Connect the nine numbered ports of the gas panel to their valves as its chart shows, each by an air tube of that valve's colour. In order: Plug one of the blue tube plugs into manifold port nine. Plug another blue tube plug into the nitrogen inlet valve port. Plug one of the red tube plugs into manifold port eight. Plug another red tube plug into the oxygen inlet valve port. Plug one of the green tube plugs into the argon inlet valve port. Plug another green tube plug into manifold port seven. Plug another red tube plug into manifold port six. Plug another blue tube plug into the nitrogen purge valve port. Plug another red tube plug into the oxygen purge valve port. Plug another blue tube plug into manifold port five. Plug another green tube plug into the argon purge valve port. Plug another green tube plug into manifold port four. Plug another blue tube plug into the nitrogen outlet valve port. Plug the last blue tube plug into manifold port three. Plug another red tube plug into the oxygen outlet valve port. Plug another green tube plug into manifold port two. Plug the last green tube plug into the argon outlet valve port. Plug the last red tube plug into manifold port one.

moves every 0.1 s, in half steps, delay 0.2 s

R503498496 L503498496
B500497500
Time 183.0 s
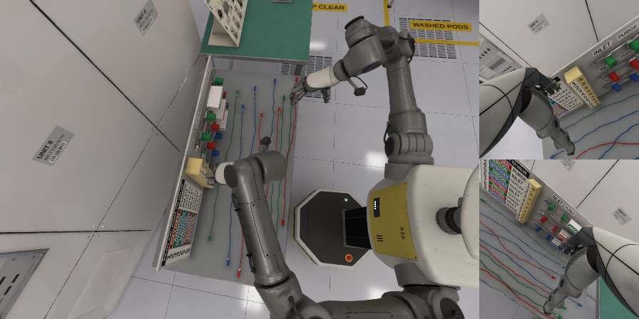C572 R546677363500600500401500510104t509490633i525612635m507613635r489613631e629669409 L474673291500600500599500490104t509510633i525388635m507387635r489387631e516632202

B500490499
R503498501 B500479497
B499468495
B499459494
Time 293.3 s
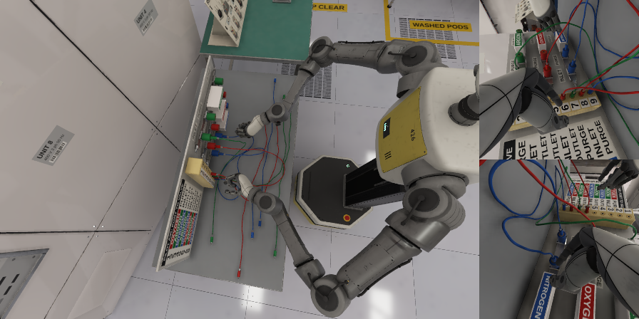C572 R475755376427555540449496414011t515532634i517570635m507547580r489544571e576701442 L463736293417555488517504402011t515469634i516430636m507453580r489457571e551694201

R532498533496540497500e506518490 L525506447503464496500
R531498531496540497500e507522487 L524508448502464495500
R531500531495540496500e507526484 L524512448502462495500
R531500531495538496500e507524484 L524516448502462495500
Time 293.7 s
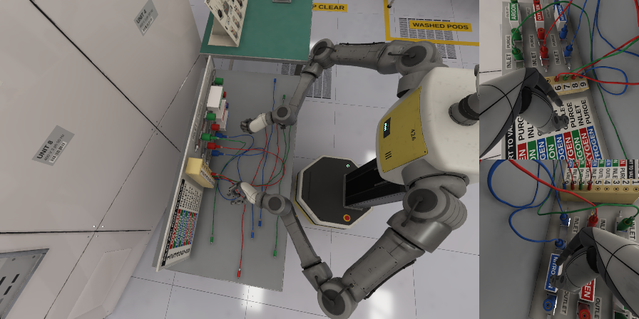C572 R482754383440558555430495429011t515532634i517570635m507547580r489544571e579704442 L467736282424558471539505408011t515469634i516430636m507453580r489457571e557697198

R532498533496540497500e505524484 L526522449503464494500
R534500532496540497500 L526524449503464494500
R532500533495540496500 L524528450503464496500
R532500533495538496500 L524532450502464495500e514524508
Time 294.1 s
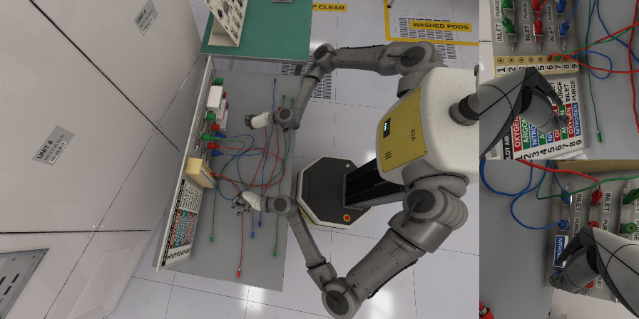C572 R489755390459562567413495451011t515532634i517570635m507547580r489544571e581709440 L473740270437562454562505421011t515469634i516430636m507453580r489457571e561701197

R532500533495538496500 L525536447502464495500e514522508
R531500531496540497500 L524536450502464495500e515524510
R531504531496540497500 L526538449502464495500e516528512
R530508529495538496500 L524540452502464495500e515528515
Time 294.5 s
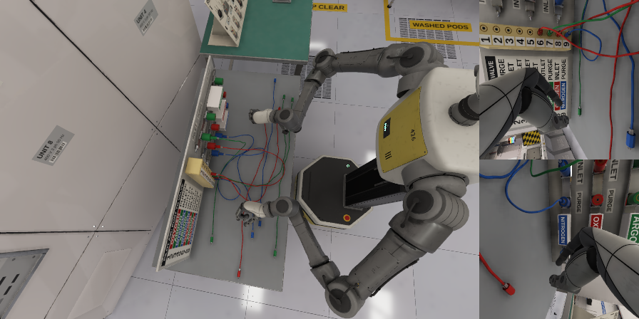C572 R498755398483566573402497480011t515532634i517570635m507547580r489544571e583714437 L479748256455566440582503443011t515469634i516430636m507453580r489457571e566706197

R525516525495536496500 L520544461502468495500e511530519
R517524518496530497500 L511544475503472496500e505530525
R506532510499524498500 L505544488501478497500e498530529
R502532503499516498500 L501534497499486498500
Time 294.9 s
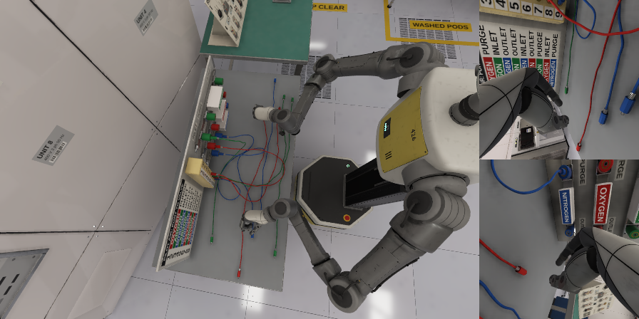C572 R504758403504569572400499507011t515532634i517570635m507547580r489544571e584718433 L484757247474569433594501465011t515469634i516430636m507453580r489457571e570712199

R500518500 L501518502
R502504499
R503498501 L504496503500500500500
hold
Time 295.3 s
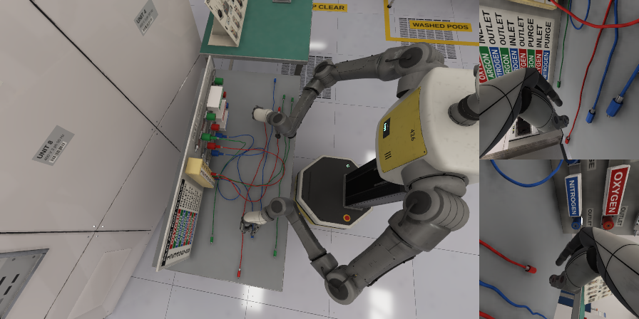C572 R505763404512569571401500516011t515532634i517570635m507547580r489544571e584722428 L484763246481570431596500473011t515468634i516430636m507453580r489457571e570716203

L501498502
hold
hold
R504498500500494500500 L506498499500498500500
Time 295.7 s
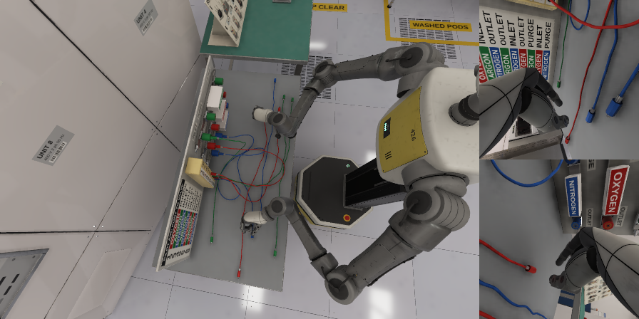C572 R505763404512569571401500516011t515532634i517570635m507547580r489544571e584722428 L484763246481570431596500473011t515468634i516430636m507453580r489457571e570716203

R508498498500484500500 L509498500500494500500
R512498498500474500500 L512498498500490500500
R514498497500466500500 L515496498500486500500
R512498498498464501500e524476546 L515496498500486500500
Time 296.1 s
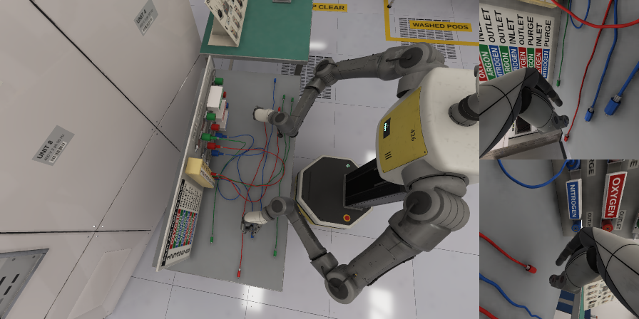C572 R505763404506569572400500509011t515532634i517570635m507547580r489544571e585721430 L485763246483570430597500476011t515468634i516430636m507453580r489457571e570717204

R512500498498468501500e520474544 L513498499500488500500
R511500499500474500500 L511498499498490501500
R508500498500480500500 L508498498498492501500
R504498500
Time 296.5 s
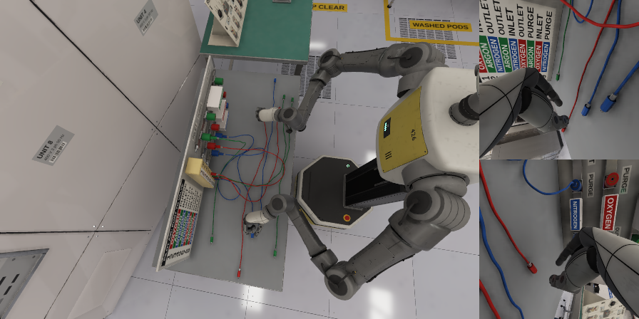C572 R507763403489569571401500484011t515532634i517570635m507547580r489544571e590717439 L489763245490570429599499485011t515468634i516430636m507453580r489457571e570719206

R504498500 L503498501
hold
hold
R501512502507498501500 L503512501494500501500
R502526499515498503500 L502526503485500502500
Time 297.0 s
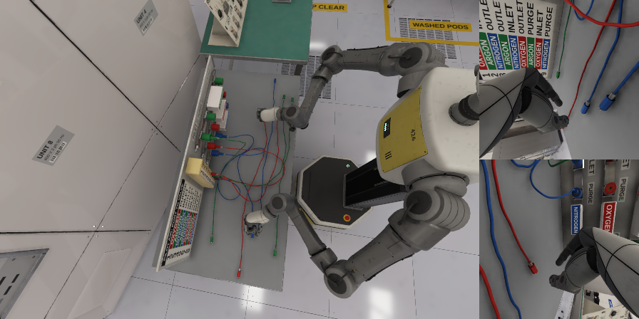C572 R507763403484569570402500478011t515532634i517570635m507547580r489544571e592715442 L489763245491569429599500487011t515468634i516430636m507453580r489457571e570720207

R501542497525500507500 L502542503474500503500
R503550496527500508500 L502550503470500503500
R503550498525498507500 L502550503474500503500e487518537
R503542498518498504500 L502542503483500503500
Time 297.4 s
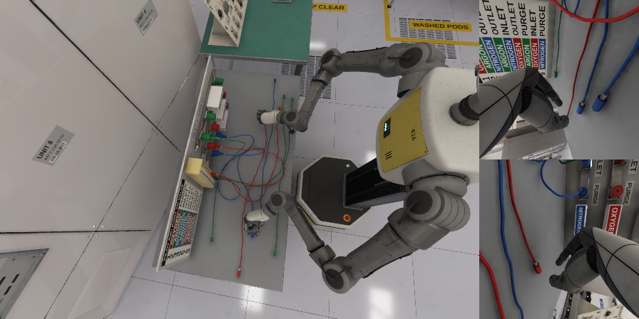C572 R507768403482561577403500478011t515532634i517570635m507547580r489544571e592718439 L489768245491562422599499488011t515468634i516430636m507453580r489457571e569722211

R503534498 L503532501492500502500
R502524499503500501500 L503524501
L502512499
hold
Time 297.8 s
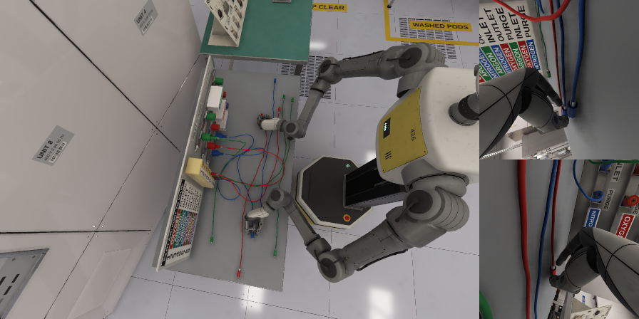C572 R507777403480550584403500477011t515532634i517570635m507547580r489544571e591723433 L489777245490550414599500488011t515468634i516430636m507453580r489457571e568726217

R501504502t500504499i500497499
Rt501510497i502490497m500500497r500500497
Rt502517495i503484495 Li500503500
Rt502520494i503481494m500500496r500500497 Lt501496501i501506500
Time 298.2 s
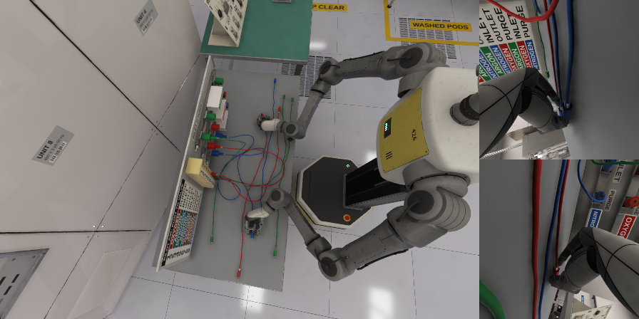C572 R507778403480549585403500477011t515532634i516570635m507547580r489544571e591723432 L489778245489550414599500488011t515468634i516430636m507453580r489457571e568726218

Rt501517494m500500497r500500497 Li501507500
Rt501517494m500500497r500500497 Lt501495500i501508499
Rt501518494i502486495m500500497r500500497 Lt501492499i501510499
Rt501518494m500500497r500501497 Li501510499
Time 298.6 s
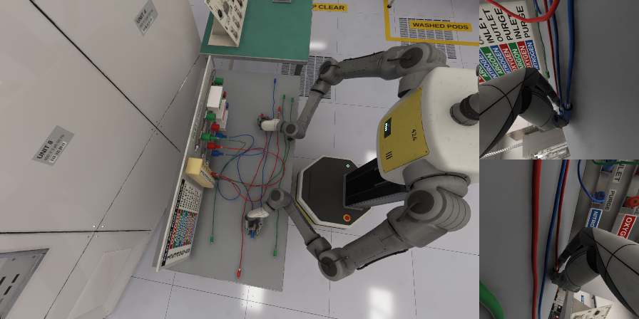C572 R507778403480549585403500477001t517537633i518562633m507547575r489544567e591723432 L489778245489550414599500488009t516467635i516431637m507453580r489457571e568726218

Rt502519494i503485495m500500497r500501497 Lt501493500i501510499
Rt502519493i503485494m500500497r500501497 Lt501494499i501510498
Rt502519493i503484494m500500497r500501498 Lt501494498i502510497
Rt502519493m500501498 Lt501485494i503518493m500500498r500500498
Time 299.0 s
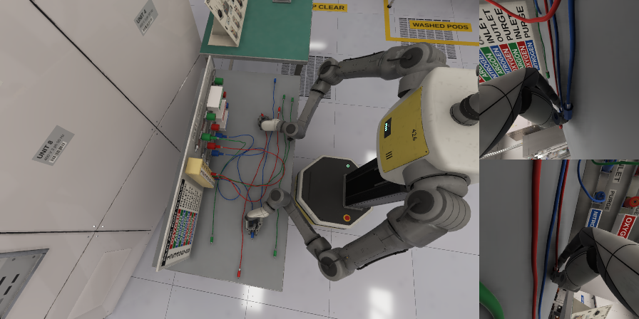C572 R507778403480549585403500477000t517538633i517561633m507547571r489544563e591723432 L489778245489550414599500488003t516463635i517436637m507453580r489457571e568726218

Rt502519493m499501498r500502499 Lt503477491i505525489m500500496r500500497
Rt502519493 Lt502476490i505528488r500500497
R501502502t502519493 L503500498t502477491m500500497r500500497
R501486502t502519493e496490509 L504480500t502477491m500500497r500500497
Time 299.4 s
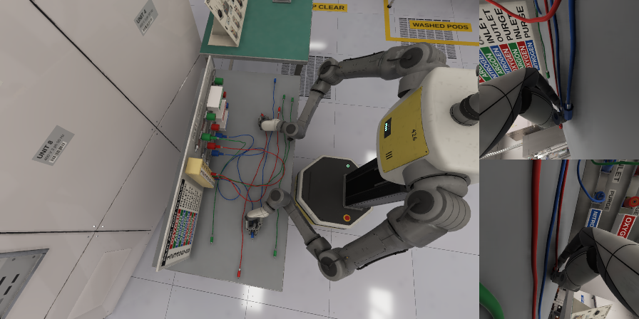C572 R507778403480549585403500477000t517538633i518561634m507548568r489546561e591723432 L489778245489550414599500488000t516462634i517438637m507453579r489457570e568726218

R501466502497498499500t502519493e494482517 L502456503502502499500t502478491m500500497r500500497
R497440495498492501500t501516495i502487495e490474524 L496430518500514500500t502480493i503524490m500500497r500499497
R493426483500484500500t500508498i500493498e487468526 L495418532500528500500t501487496i502517494m500500497r500499497
R487424477500478500500t500506498i500495498e483464528 L493420541500536500500t501489497i500514495m500500497r500499497
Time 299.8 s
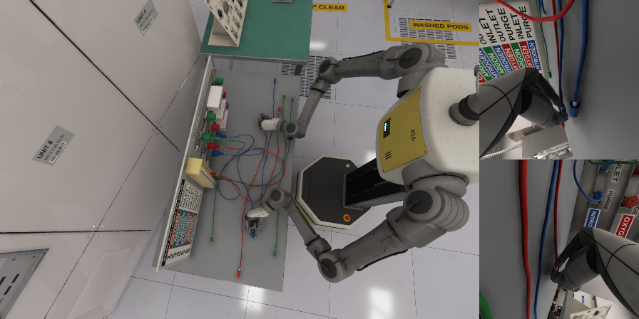C572 R507775403479550584403500476000t517538633i518562634m507548567r489547560e590722434 L489774246489550414599500487000t517462634i518439637m507453574r489456566e568725216

R481428474500474500500t500506498e481462527 L489430543500536500500t502486496i500516494m500500497r500499497
R480434472500472500500t500509497i501492497e482460526 L486436545500536500500t503483494i502518493m500499498
R478434473500472500500t500508498i501493498e482458526 L487438546500538500500t503480493i503520492m500499498r500499499
R480436472500472500500t501510497i502491497e482456526 L488436544500538500500t503478492i502522491m500499499r500499499
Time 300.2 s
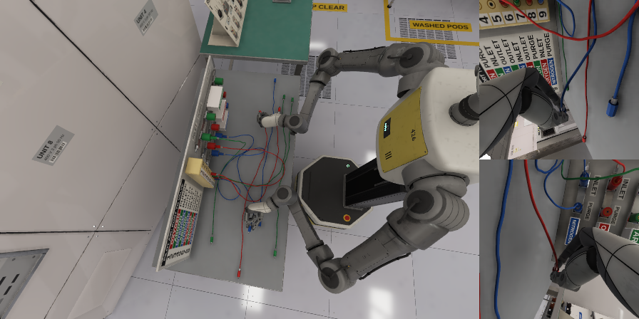C572 R504760398467550580407500462002t517538633i517563634m507548567r489547560e588714440 L486758254470550419594500465000t516463635i518439637m507453570r489455562e565718209

R480436472501472502500t501512496i502488496e483456523 L489438543500536500500t504477491i502525489m500499499
R480438472501472502500t501514495i502486495e483454523 L489440543501536502500t504476491i498526488
R480444472500470500500t501516494i502484494 L488444544501538502500
R480450472500470500500t501514495i502486495 L486450545500538500500i503526489
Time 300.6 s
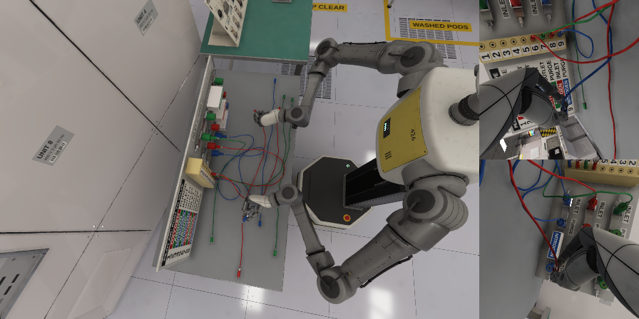C572 R499748393453550573416500446001t517538633i518563634m507548567r489547560e584705445 L483747262451550429582499443000t517461634i526440637m507452568r489454560e561710204

R477454472498472501500t501516495i503484494 L486454545500538500500
R476462470498472501500t501518493i503482492 L485462547502538499500
R476468470500472500500t501516494i503484493 L483468548502538499500e481456486
R475474468500470500500t501518493i503482492 L482476549502538499500
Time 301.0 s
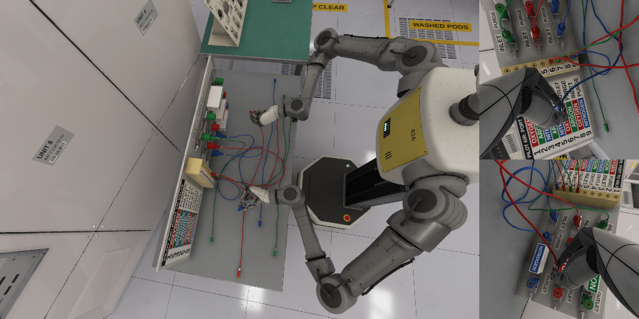C572 R493736385437549560431500428000t517539633i517562634m507548567r489547560e581696449 L479735274432550447561500421000t516462634i519439637m507451568r489454560e558701200

R473480469499470498500t501518493i503483493 L483482551502538499500
R473488469500470500500t501518493 L483490551501538502500
R472496467498472501500t501518493 L482496554501538502500
R470502466498472501500t501518493 L480502555502538499500
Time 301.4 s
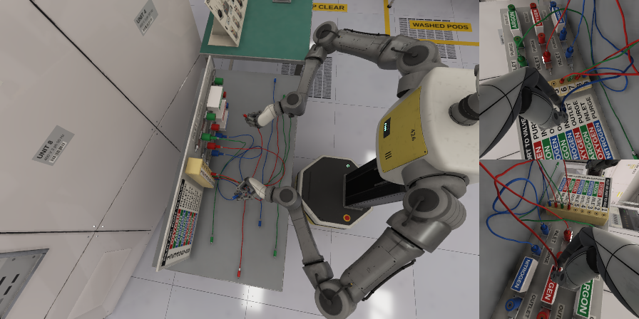C572 R487731377426550546448500415000t517539633i517562634m507548567r489547560e578690451 L474730285420550467538500407000t516462634i519439637m507451568r489454560e554693198

R467506466499470498500t501518494e479484491 L476502555502540499500
R459508468500470500500t501518494e474486487 L471506555502540499500t506476491
R451510475500472500500t501518493 L466508554502538499500t506476491
R444512486498478501500t501518493 L452512545502532499500t506476491
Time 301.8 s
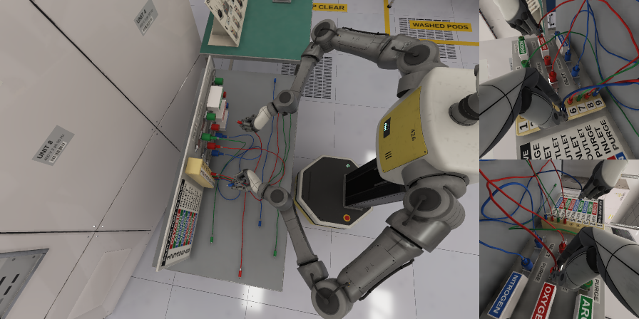C572 R481731371419550531464500407000t517539633i517562634m507548567r489547560e575687450 L470729296414550487515500401000t516462634i519439637m507451568r489454560e550690199

R443512497497486499500t501518493 L439514534500524500500t507476491
R452510504500492500500t501518493 L443514521500516500500t507476491
R466506505500496500500t501518493 L457510510t507476491
R484502504t501514495i503486495 L479504503t507476491
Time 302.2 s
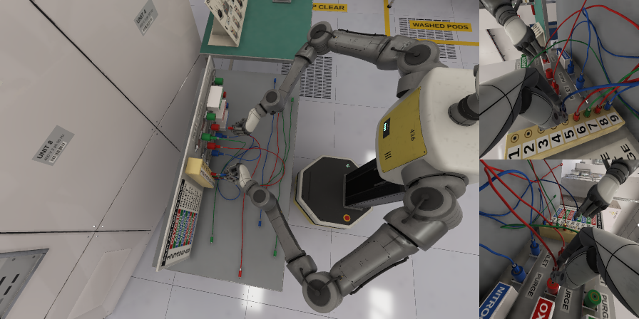C572 R468734365415550516482500402000t517539633i517562634m507548567r489547560e570687446 L460732308414550511488500401000t516462634i519439637m507451568r489454560e543688206

Rt500508497i502492497 L494498501500502500500t507482494i502519493
Rt500505498i501494498 Lt506488496i500513495
Rt500506498i500494498 L502498499500500500500t506488496
Rt500506498 Lt506488496i500514495
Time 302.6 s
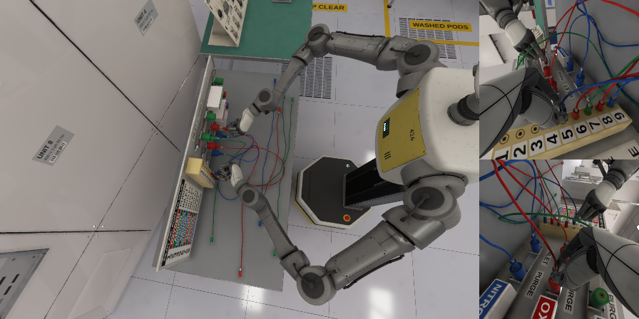C572 R463735366415550514484500401000t517539633i518562634m507548567r489547560e568687444 L453734310415550513484500401000t516462634i519439637m507451568r489454560e540687209

Rt500507498 Lt506487497i502513496
Rt500507498i501493498 Lt506487496
Rt500507498 L502498499t506487497
Rt500507499 Lt506488496
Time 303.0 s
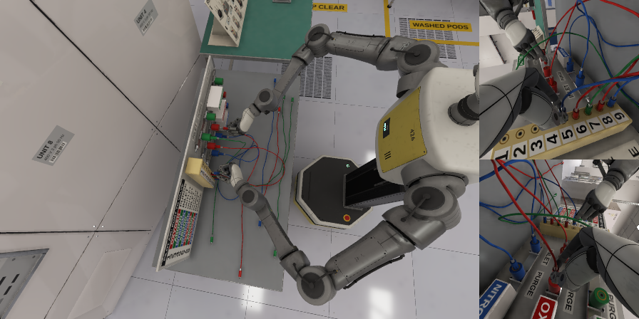C572 R463735366415550514483500401002t517538633i518563634m507548567r489547560e568687444 L453734310415550514484500401002t516462634i517439637m507451568r489454560e540687209

Rt500507499 Lt506488496
Rt500508498 Lt506488496
Rt500508498i501492498 Lt506488496
R500498500t500508498 L501498502t506488496
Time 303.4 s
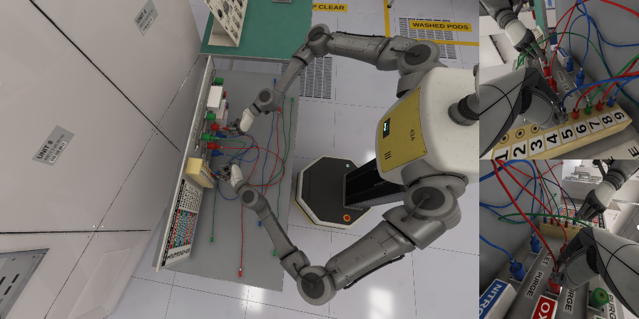C572 R463735366415550514483500401002t516538634i518563634m507548567r489547560e568687444 L453734310415550514484500401001t516462634i517438637m507451568r489454560e540687209

R497498502500498500500t500508497 L498496505t506488497
R492498502t500509497i501491497 L494496506t506488497
R490498503 L491496505t506488497
R490498503 L490498503t506488496
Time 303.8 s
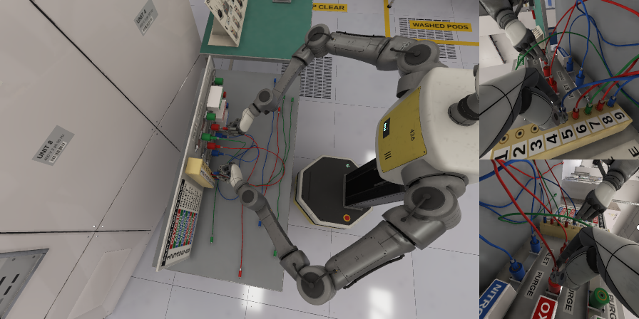C572 R462735366415550514484500401001t517538634i518563635m507548567r489547560e568687444 L453734310415550514484500401001t516462634i517438637m507451568r489454560e540687209

R492498502 L492498502t506488496
R492498502 L494498501t506488496
R493498504 L494498501t506488497
R493496504t501510497i502490496 L492498498t506487496i502515495
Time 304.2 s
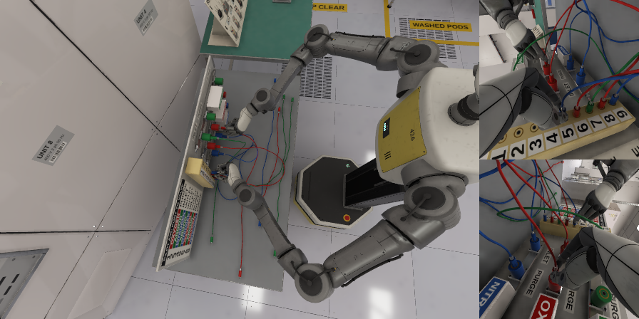C572 R460735367415550514484500401001t517538634i517563635m507548567r489547560e567687443 L451734311415550514484500401001t516462634i517438637m507451568r489454560e538687211

R491496505t501512497i502487496 L489498497t506485495i503517494
R490498506t501515496i502486495 L489500497t506482494i503519493
Rt501517495i502484494 L490500499t506480493i504522491
Rt502519493i503481492 Lt506478492i504524490
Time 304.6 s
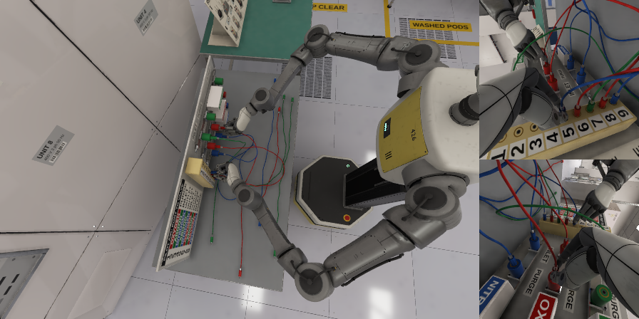C572 R459734367415550513484500401001t517538634i518562634m507548567r489547560e566687442 L450733311415550514484500401001t516462634i517438637m507451568r489454560e538686212

Rt502521492i504479491 L492500498t507476491i505526489
Rt502521492 Lt507477491
Rt502520492 Lt507477491i502527488
Rt502520492 Lt507476491i504526489
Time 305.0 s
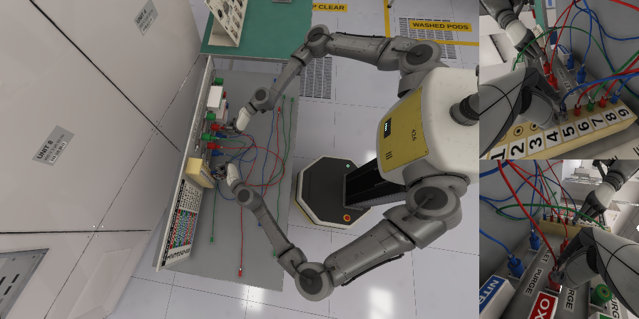C572 R459734367415550513485500401000t517539634i520562635m507548567r489547560e566687442 L449733311415550514484500401000t517461634i520439637m507451568r489454560e537686212

Rt502519492 Lt507476491i505525489
R497500499t504526489i498473486 Lt507476491
R499500498t505530486i499469483 Lt507476491
R499498498t505530486 Lt507476491
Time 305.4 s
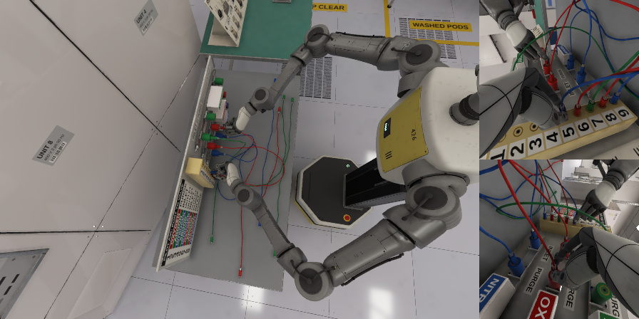C572 R459734368415550514484500401000t517540633i525562635m507548567r489547560e566687442 L449733311415550514484500401000t517462634i518439637m507451568r489454560e537686212

R498496501t506531486 Lt507476491
R498494501t506531486i506470484 Lt507476491
R498494501 Lt507476491
R499494503 Lt507476491
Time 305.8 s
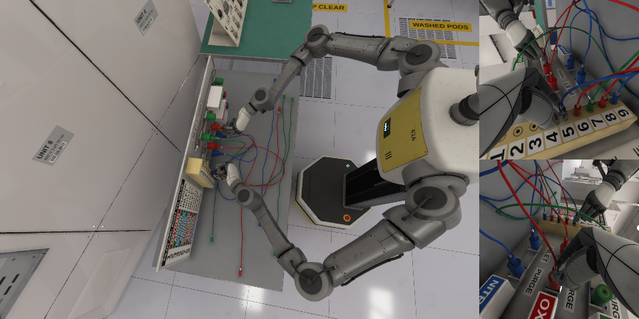C572 R459734367415550513485500401000t517539634i518562634m507548567r489547560e566686442 L449733311415551514484500401000t517462634i517439636m507451568r489454560e537686212

Lt507476491
Lt507476491
R498496501 Lt507476491
Lt507476491
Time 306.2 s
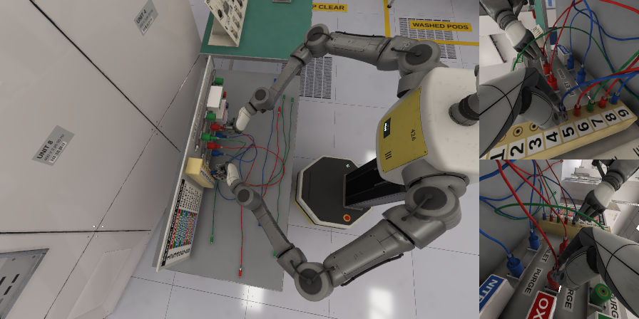C572 R459734367415550513485500401000t517539634i517562634m507548567r489547560e566686443 L449733311415551514484500401000t517462634i517439636m507451568r489454560e537686212

R498498501 Lt508469487i507532485
R497500504 Lt508466484i507536482
R495502503 L491498496t509465483i508536481
R491502505 L488500495t508466484
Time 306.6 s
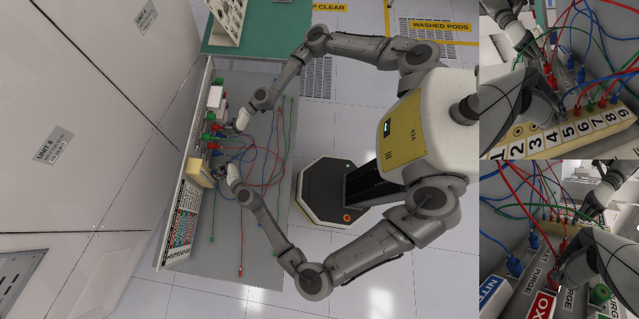C572 R459734367415550513485500401000t517539634i517562634m507548567r489547560e566686442 L449733311415551514484500401000t517461634i517439636m507451568r489454560e537686212

R488502507 L486502496t508466484
R485504506 L485506497
R483506507 L482508496
R482506508
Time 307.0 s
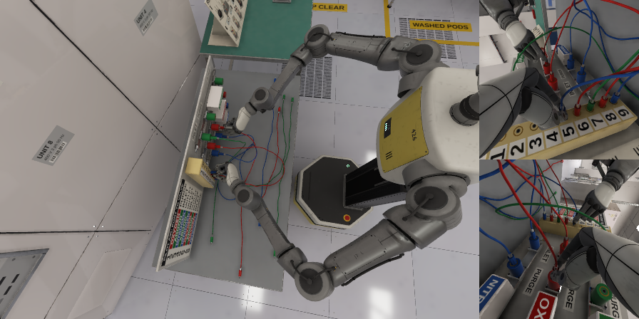C572 R459734367415550513485500401000t517539634i517561634m507548567r489547560e566686442 L449733311415550515483500401000t517461634i517439637m507451568r489454560e537686212

R482500508 L482500496
R482492508t504532485i506471485 L483494498
R482490508t504532485 L485490497t504466484i508538480
Rt504532485 Lt504466484
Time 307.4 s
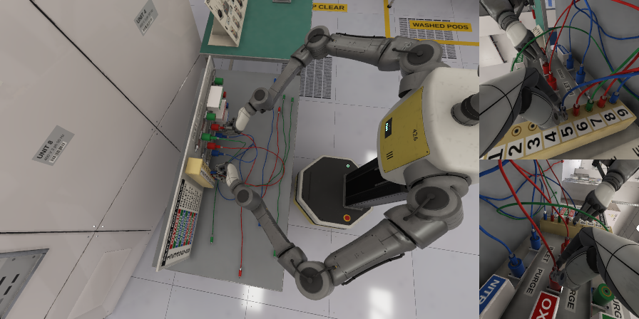C572 R458735367415550513485500401000t517539634i517561634m507548567r489547560e566687441 L449734311415550515483500401000t517461634i517439637m507451568r489454560e537687213

Rt504532485 L484500495t504466484
R483506507t504532485 L484506495t504466484
R483510507t504532485 L484510495t504466484
Rt504532485 L484510495t504466484
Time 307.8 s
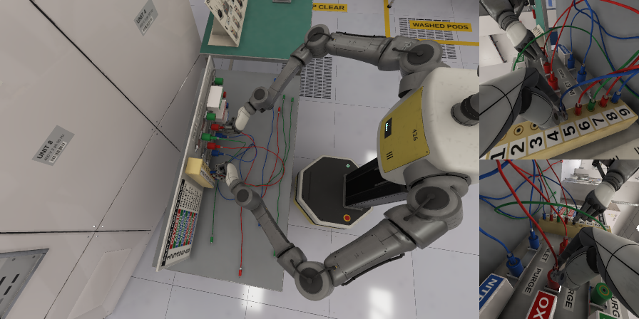C572 R458734367415551513485500401000t517539634i518561634m507548567r489547560e566686442 L449733311415551515483500401000t517461634i517439637m507451568r489454560e537686213

R483502507t504532485 L485504497t504466484
R485494506t504532485 L485494497t504466484
R486490508t504532485 L485490497t504466484
R488492507t504532485 Lt504466484
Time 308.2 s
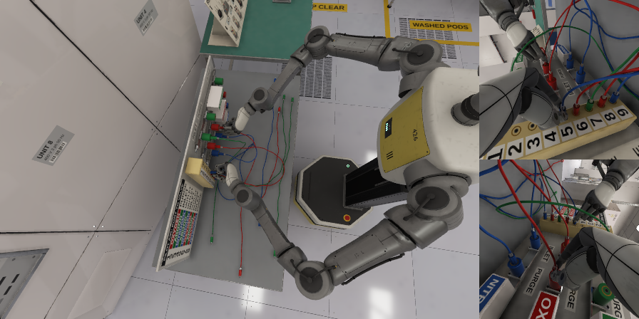C572 R458735367415550513485500401000t517539634i518561634m507548567r489547560e566687441 L449734311415551515483500401000t517461634i517439637m507451568r489454560e537687213

Rt504532485 Lt504466484
R488498507t504532485 L485500494t504466484
R488500507t504532485 L485502494t504466484
Rt504532485 Lt504466484
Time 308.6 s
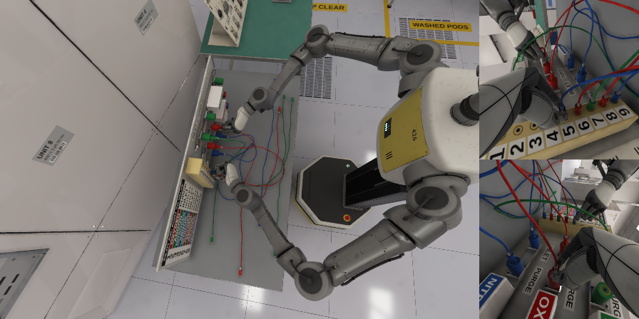C572 R457734368415551513485500401000t517539634i518561634m507548567r489547560e565686442 L449733311415551515483500401000t517461634i517439637m507451568r489454560e537686212

Rt504532485 L485502497t504466484
Rt504532485 Lt504466484
Rt504532485 Lt504466484
Rt504532485 L484504495t504466484
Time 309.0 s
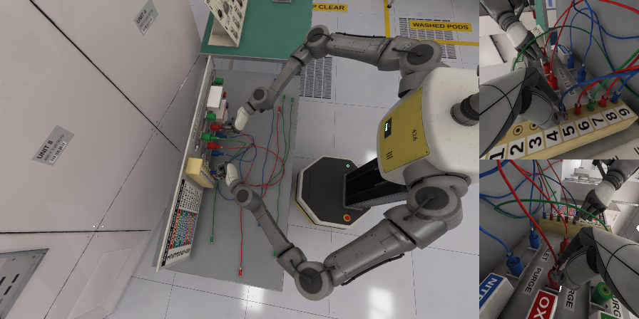C572 R457734368415550513485500401000t517539634i518561634m507548567r489547560e565686441 L449733311415551515483500401000t517461634i517439637m507451568r489454560e537686212

Rt504532485 L484508495t504466484
Rt504532485 L483510494t504466484
Rt504532485 L481508495t504466484
Rt504532485 L479502496t504466484
